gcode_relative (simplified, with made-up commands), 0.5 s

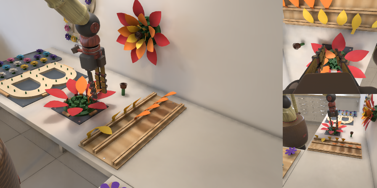R 572 56 95, 14 2 -99, -93 -34 -14, 35. Base. Camera 53 -737 647, 59 62 -51, 74 -66 6

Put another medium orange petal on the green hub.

G91 G1 X-0.3 Y0.9 Z-2.2 A-0.7 B-0.4 C-0.5 S34.0
